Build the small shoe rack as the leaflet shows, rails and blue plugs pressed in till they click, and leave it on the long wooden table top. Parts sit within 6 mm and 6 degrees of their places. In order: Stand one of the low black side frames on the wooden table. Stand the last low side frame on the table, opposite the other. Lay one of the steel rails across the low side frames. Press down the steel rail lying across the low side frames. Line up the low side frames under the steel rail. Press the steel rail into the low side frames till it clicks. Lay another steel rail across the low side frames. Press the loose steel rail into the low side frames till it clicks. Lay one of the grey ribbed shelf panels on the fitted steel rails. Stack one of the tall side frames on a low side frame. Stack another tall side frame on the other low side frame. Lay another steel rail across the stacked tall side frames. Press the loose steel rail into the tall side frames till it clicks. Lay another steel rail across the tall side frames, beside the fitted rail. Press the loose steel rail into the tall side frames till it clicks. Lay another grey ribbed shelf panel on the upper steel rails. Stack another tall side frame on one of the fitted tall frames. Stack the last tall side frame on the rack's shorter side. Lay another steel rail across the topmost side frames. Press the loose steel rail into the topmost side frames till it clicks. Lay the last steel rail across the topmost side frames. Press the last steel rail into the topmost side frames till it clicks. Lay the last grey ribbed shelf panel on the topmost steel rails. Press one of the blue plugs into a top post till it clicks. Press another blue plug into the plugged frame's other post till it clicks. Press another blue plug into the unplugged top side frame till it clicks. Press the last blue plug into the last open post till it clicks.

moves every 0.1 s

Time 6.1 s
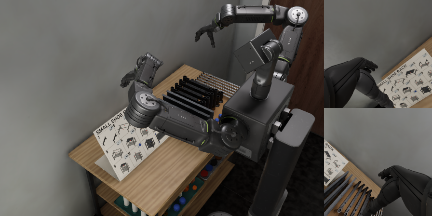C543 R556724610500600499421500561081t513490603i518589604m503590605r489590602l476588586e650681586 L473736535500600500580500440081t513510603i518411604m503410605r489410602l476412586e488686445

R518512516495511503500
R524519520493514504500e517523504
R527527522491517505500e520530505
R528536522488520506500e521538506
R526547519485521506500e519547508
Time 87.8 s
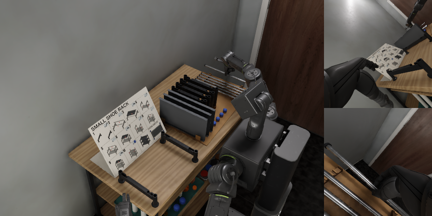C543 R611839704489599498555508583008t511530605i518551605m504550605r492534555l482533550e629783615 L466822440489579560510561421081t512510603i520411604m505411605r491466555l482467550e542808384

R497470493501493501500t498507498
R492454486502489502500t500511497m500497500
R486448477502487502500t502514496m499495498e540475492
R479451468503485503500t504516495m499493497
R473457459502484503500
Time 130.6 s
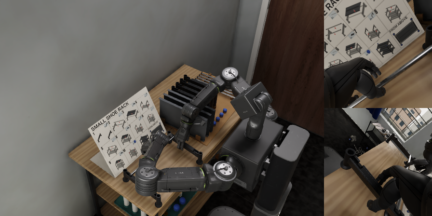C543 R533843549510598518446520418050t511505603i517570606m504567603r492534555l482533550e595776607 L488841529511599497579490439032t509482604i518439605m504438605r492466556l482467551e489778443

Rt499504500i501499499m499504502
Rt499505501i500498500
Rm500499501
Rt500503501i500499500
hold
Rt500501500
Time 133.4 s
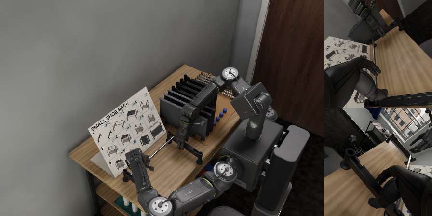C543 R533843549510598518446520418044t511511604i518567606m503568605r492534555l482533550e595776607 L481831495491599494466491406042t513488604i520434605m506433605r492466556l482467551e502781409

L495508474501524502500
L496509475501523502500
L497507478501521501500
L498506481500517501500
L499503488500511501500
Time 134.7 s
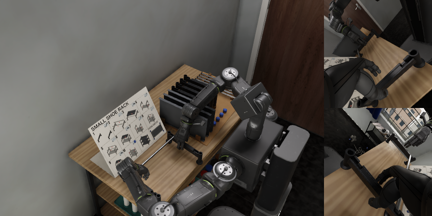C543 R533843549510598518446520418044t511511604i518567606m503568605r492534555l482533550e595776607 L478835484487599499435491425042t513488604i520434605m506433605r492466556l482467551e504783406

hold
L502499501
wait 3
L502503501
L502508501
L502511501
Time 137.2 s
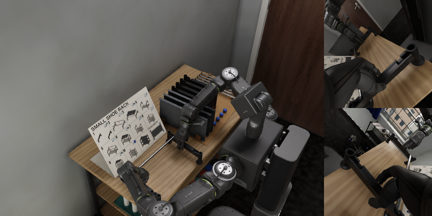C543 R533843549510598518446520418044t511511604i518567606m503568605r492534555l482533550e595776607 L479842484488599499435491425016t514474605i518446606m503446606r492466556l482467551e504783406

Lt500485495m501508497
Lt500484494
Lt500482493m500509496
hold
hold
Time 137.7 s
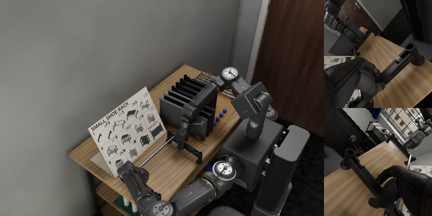C543 R533843549510598518446520418044t511511604i518567606m503568605r492534555l482533550e595776607 L479842484488599499435491425015t514473604i518445606m503445606r492466556l482467551e504783406

R501499500499502500500
R501498500499505499500
R501498500499507499500
R501497500499507498500
R501498500499507498500
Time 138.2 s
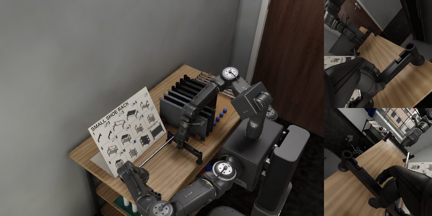C543 R533843549513598516441520422044t511511604i518567606m503568605r492534555l482533550e595776607 L479842484488599499435491425015t514473604i518445606m503445606r492466556l482467551e504783406

R501497500499508498500
R501498500499508498500
R501498499499507498500
R501498500499505499500
hold
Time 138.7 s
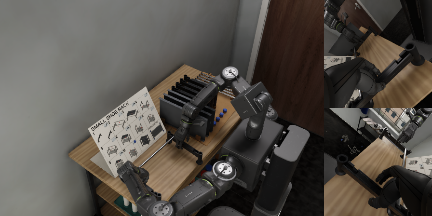C543 R533842549517598513434521428044t511511604i518567606m503568605r492534555l482533550e595775607 L479842484488599499435491425015t514473604i518445606m503445606r492466556l482467551e504783406

R501499500
hold
hold
Rt502513500i500487500m500488500
Rt502517500i500488500
Ri500488500m500488500
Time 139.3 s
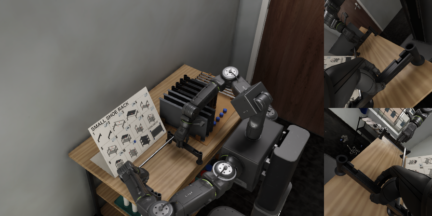C543 R533842549517598513433521428022t512523605i518557606m503558605r492534555l482533550e595775607 L479842484488599499435491425015t514473604i518445606m503445606r492466556l482467551e504783406

Ri500494500m500494500
Rt501506500i500494500
Rt501509499i500492498m500495499
Rt502512498i500492498m500493499
Rt502515496m500492498
Rt502518494m500491497
Rt502517494m500491496
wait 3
R501499501 L500499501
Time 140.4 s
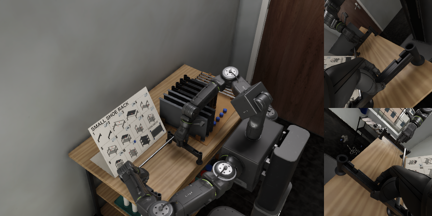C543 R533842549517598513434520428016t513526605i518554606m503554606r492534555l482533550e595775607 L479842484488599499434491425015t514473604i518445606m503445606r492466556l482467551e503783406

R500498502 L500498501
R497498503500498500500 L498498501
R495498504500497500500 L497498501500499500500
R493499505500496500500 L495498502501498499500
R492499506500496500500 L494499503
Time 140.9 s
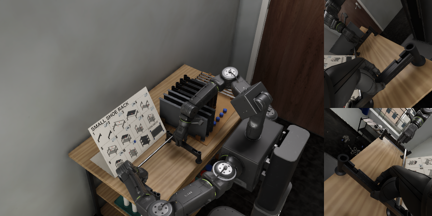C543 R531842550517598513436521426016t513526605i518554606m503554606r492534555l482533550e594775607 L477842485488599499435492424015t514472604i518444606m503445606r492466556l482467551e503783407

R492499506500496501500 L494499503
R492499506500496501500 L494499503501499500500
R494499505 L495498502
R496499504500498500500 L497498501501499500500
R498499502
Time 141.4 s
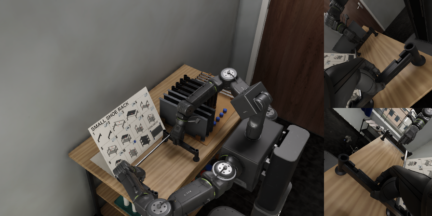C543 R528842552515598514439520423015t513526605i518555606m503554606r492534555l482533550e593777606 L474842486489599501436494423015t514472604i518444606m503445606r492466556l482467551e502783409

R500499501500499500500
L501499500
hold
hold
R501499501498499502500 L501499500502499499500
R502499501497497504500 L501499499504499498500
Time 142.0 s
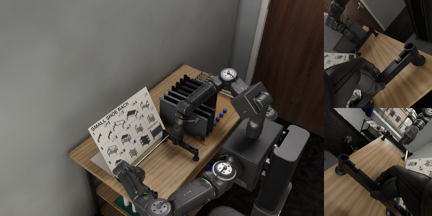C543 R527842553515598513440520422015t513526605i518555606m503554606r492534555l482533550e593777606 L474842486490599501436494423015t514472604i518444606m503445606r492466556l482467551e502784409

R502500501497497504500 L501500499505499498500
R502501501 L501501499
R501503501 L501502500
R501503500 L501502500500500500500
hold
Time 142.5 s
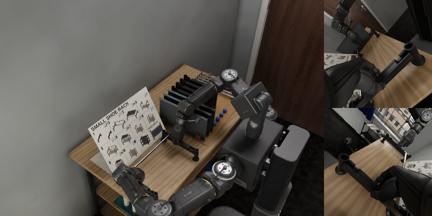C543 R527842553511599511442516420015t513526605i518554606m503554606r492534555l482533550e594779607 L474842485492599505437499422015t514472604i518444606m503445606r492466556l482467551e503784408

hold
Lt497507500i500493500m500493500
Lt495520499i500487500m500488499
Lt496520499i499487500
Lt497516499i500489499m500487499
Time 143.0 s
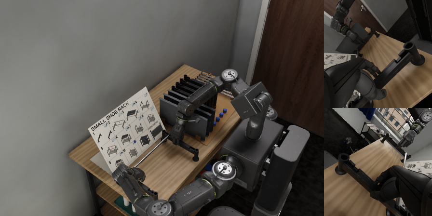C543 R527842553511599511442516420015t513526605i518554606m503554606r492534555l482533550e594779607 L474843486492600505437499422043t509489603i517432606m503434605r492466556l482467551e502784408

Lt499506500i500497499m500495500
Lt499499500i500501499m500499500
Lt500496501
Li500502500
Lm500501500
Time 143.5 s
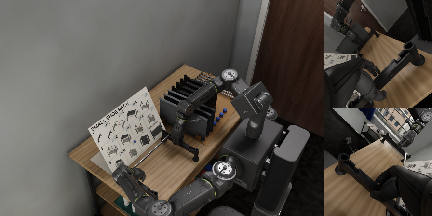C543 R527842553511599511442516420015t513526605i518554606m503554606r492534555l482533550e594779607 L474843486492600505437499422044t509489604i517432605m503431605r492466556l482467551e502784408

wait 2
R500500501
R499499502499499500500
hold
R500501501
R501502501
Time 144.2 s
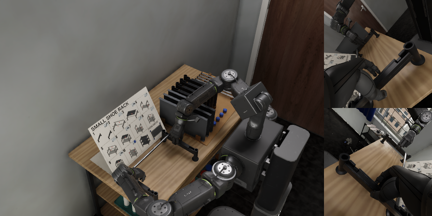C543 R526842553511599510443515420015t513526605i518554606m503554606r492534555l482533550e594779607 L474843486492600505437499422044t509488604i517433605m503432605r492466556l482467551e502784408

hold
R501502501
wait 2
Rt497486499i500513500m500512500
Rt496479498i500512500m500511499
R501502500t497479498i499513500m500510499
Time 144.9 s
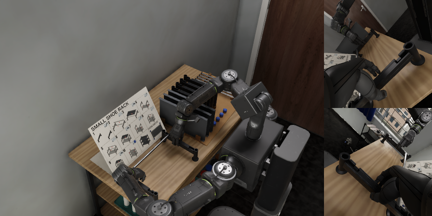C543 R526843553511599510443515420031t512518604i518562606m503561605r492534555l482533550e594780607 L474843486492600505437499422044t509488604i517433605m503432605r492466556l482467551e502784408

Rt498487499i500508499m500511499
Rt499497500i500503499m500505500
R502499500t499503501i500500499m501503501
Rt500505501m501499501
Ri500499500
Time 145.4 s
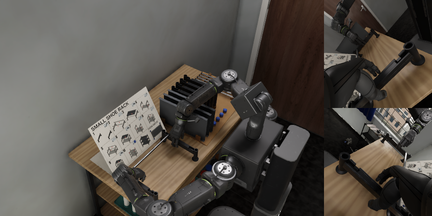C543 R526843553511599511443515420047t510508604i518568605m503569605r492534555l482533550e594780607 L474843485492600505437499422044t509488604i517433605m503432605r492466556l482467551e503784408

Rt500503500
hold
hold
R501498500501501501500
R501497499e499494499
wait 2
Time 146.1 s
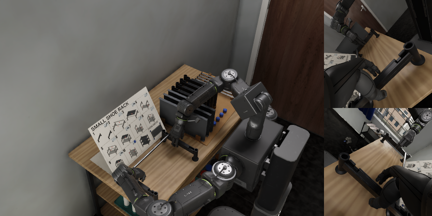C543 R526842553511599511442516420044t510511604i518568605m504568605r492534555l482533550e594778607 L474843486492600505437499422044t509488604i517433605m503432605r492466556l482467551e503785408

hold
hold
Rt501507500i500494500m500494500
Rt502517500i500489500m500488500
Ri500489500m500488500
Ri500489500m500491500
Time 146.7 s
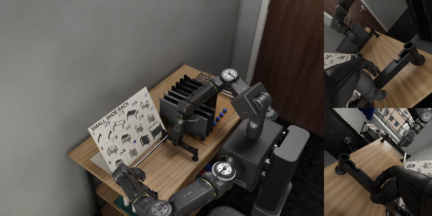C543 R526842553511599511442516420022t511524604i518559605m504558606r492534555l482533550e594778607 L474843486492600505437499422044t509488604i517433605m503432605r492466556l482467551e503785408

Rt501506500
Rt501506499i500493499m500495499
Rt502509498i500491498m500494498
Rt502513498i499490498m500493498
Rt503516496m500492497
Rt503519495
Rt504521493
hold
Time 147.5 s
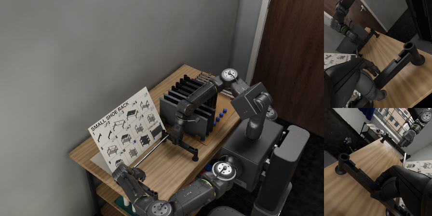C543 R526842553511599511442515420015t512526605i517554606m503554606r492534555l482533550e594778607 L474843486492600505437499422044t509488604i517433605m503432605r492466556l482467551e503785408

hold
R501498500
hold
R501497500
hold
hold
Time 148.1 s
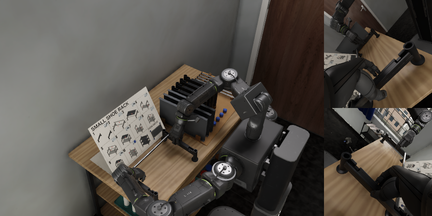C543 R526842553511599511442516420015t513527605i517555607m503554606r492534555l482533550e594778607 L474843486492600505437499422044t509488604i517433605m503432605r492466556l482467551e503785408

hold
hold
R503499501498497501500
R505499502497493502500
R505499502497493502500
R504501502
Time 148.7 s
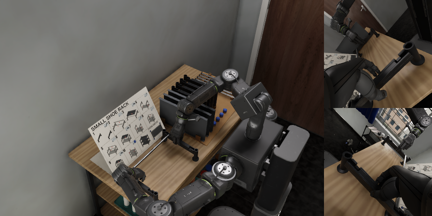C543 R527841553509599509446513417015t513527605i517555607m503554606r492534555l482533550e596779608 L474843486492600505437499422044t509488604i517433605m503432605r492466556l482467551e503785408

R502502500
R501502500
R501501500
hold
hold
Rt498486499i500513500m500512500
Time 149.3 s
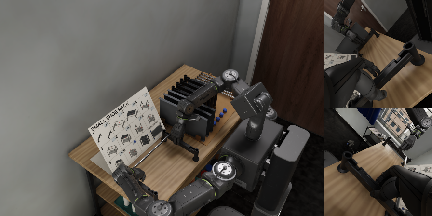C543 R527842553508599509447512416015t514527605i517556607m503554606r492534555l482533550e596780608 L474843486492600505437499422044t509488604i517433605m503432605r492466556l482467551e503785408

Rt497478498i499513500m500511499
Rt497477498i499513500m501510498
Rt498486498i500508499m500510499
Rt499496499i501502499m500505500
Rt499503501i501499499m500502501
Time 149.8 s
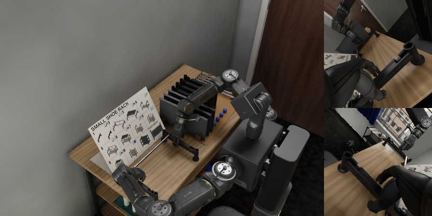C543 R527842553508599509447512416051t510506603i517570606m503569605r492534555l482533550e596780608 L474843486492600505437499422044t509488604i517433605m503432605r492466556l482467551e503785408

Rt500505501
Rt500505501
hold
hold
hold
R502499500500501500500
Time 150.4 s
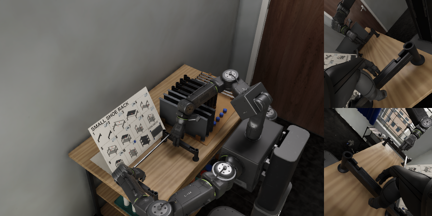C543 R527842553508599509447512416044t510511604i517568606m504568605r492534555l482533550e596780608 L474843486492600505437499422044t509488604i517433605m503432605r492466556l482467551e503785408

R502498500499503500500
hold
hold
hold
R501500500t501506500i500494500m500494500
Rt502518500i500488500m500488500
